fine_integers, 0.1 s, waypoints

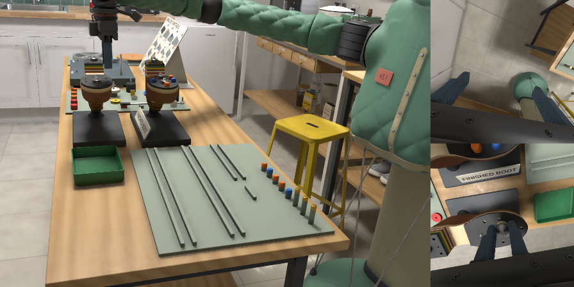R 868 -398 1037, 0 0 -100, 9 100 0, 22. L 564 563 1156, 0 0 -100, 0 -100 0, 110. Base. Camera 1142 788 1306, -44 -81 -39, -89 45 7
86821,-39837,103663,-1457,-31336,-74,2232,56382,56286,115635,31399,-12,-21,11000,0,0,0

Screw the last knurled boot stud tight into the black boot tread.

88758,-44833,101581,2261,-31306,5,1351,56397,56287,115628,31411,-8,-11,11000,-8,23,6
